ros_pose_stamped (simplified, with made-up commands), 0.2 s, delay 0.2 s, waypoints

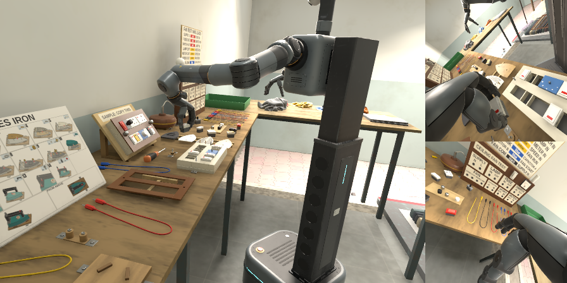R 540 -302 231, -2 0 -100, 94 34 -2, 96, tips 17 -13 122, 29 106 123, 6 107 125, -18 107 121. L 340 506 148, 0 0 -100, -32 95 0, 40, tips 16 -16 124, 26 -72 124, 6 -72 125, -14 -43 56. Base. Camera -713 1158 463, 76 -58 -30, -60 -80 6
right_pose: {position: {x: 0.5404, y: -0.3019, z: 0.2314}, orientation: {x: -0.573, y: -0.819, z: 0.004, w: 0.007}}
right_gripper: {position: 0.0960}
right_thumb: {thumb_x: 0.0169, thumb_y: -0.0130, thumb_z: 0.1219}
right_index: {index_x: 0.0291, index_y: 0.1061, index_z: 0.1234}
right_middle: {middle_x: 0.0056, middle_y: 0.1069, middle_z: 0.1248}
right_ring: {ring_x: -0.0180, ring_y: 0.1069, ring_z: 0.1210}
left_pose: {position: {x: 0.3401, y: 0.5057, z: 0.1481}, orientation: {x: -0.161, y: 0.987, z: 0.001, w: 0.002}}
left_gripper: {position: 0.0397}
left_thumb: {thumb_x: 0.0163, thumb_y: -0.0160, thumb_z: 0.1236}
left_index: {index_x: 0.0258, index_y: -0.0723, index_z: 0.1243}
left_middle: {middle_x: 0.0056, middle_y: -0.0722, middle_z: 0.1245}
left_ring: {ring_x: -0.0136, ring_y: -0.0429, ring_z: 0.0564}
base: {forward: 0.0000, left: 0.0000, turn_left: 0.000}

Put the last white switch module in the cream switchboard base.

right_pose: {position: {x: 0.5404, y: -0.3022, z: 0.2312}, orientation: {x: -0.568, y: -0.823, z: 0.005, w: 0.004}}
right_thumb: {thumb_x: 0.0168, thumb_y: -0.0127, thumb_z: 0.1219}
right_index: {index_x: 0.0291, index_y: 0.1059, index_z: 0.1235}
right_middle: {middle_x: 0.0056, middle_y: 0.1064, middle_z: 0.1247}
right_ring: {ring_x: -0.0180, ring_y: 0.1068, ring_z: 0.1211}
left_pose: {position: {x: 0.3111, y: 0.4713, z: 0.1364}, orientation: {x: 0.212, y: 0.977, z: 0.001, w: -0.001}}
left_gripper: {position: 0.0247}
left_thumb: {thumb_x: 0.0193, thumb_y: -0.0351, thumb_z: 0.1206}
left_index: {index_x: 0.0249, index_y: -0.0637, index_z: 0.1227}
left_middle: {middle_x: 0.0056, middle_y: -0.0632, middle_z: 0.1221}
left_ring: {ring_x: -0.0135, ring_y: -0.0430, ring_z: 0.0565}
